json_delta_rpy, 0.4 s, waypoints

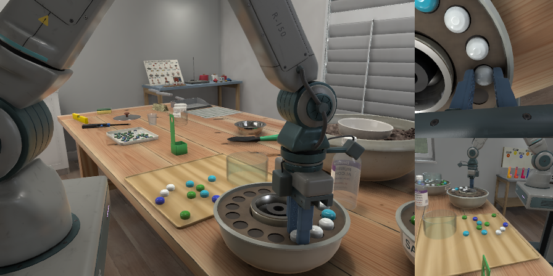R 495 -30 96, 0 0 -100, -3 -100 0, 23. Camera 235 -447 398, 23 94 -27, 97 -25 -2

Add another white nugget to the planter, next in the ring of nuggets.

{"arm": {"position": {"x": 0.1, "y": 0.0, "z": -0.1}, "grip": 0.30}}
